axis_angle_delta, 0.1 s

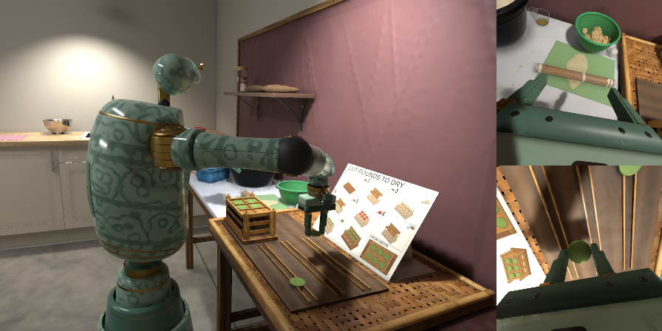R 518 -255 138, -1 -1 -100, -100 0 1, 42. L 461 402 203, 77 4 -64, 5 -100 -1, 110. Base. Camera -45 -1102 563, 35 91 -21, 93 -35 3

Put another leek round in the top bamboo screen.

right position: -1.9 4.5 2.0; rotation: -0.13 0.99 -0.01 0.5; gripper: 4.1
left position: 0.0 0.0 0.0
base: 0.0 0.0 0.0
